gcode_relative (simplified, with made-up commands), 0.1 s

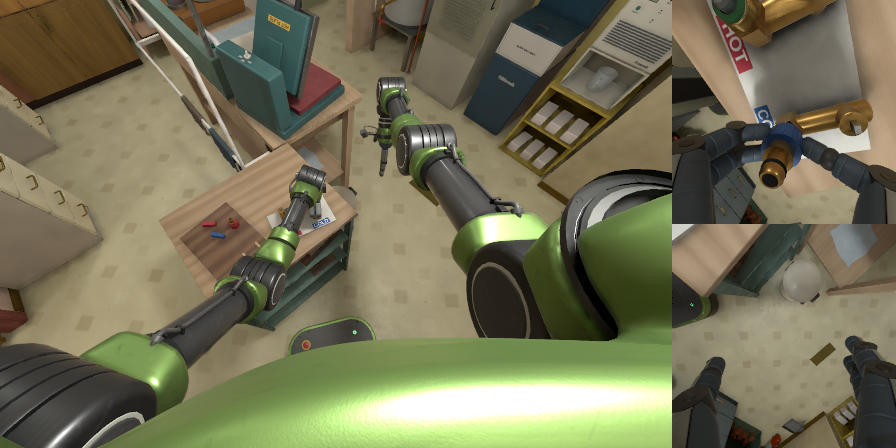R 689 -327 167, 10 -2 -100, 97 -21 10, 126, tips 0 -75 146, 12 74 147, -12 74 147. L 576 -54 53, -20 4 -98, 96 -19 -21, 27, tips 0 23 128, 12 -20 130, -12 -21 130. Base. Camera 96 -15 919, 42 -10 -90, -23 -97 0

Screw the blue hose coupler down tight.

T2 G91 G1 X0.2 Y0.4 Z0.0 A0.2 B-0.2 C-1.0 S11.5
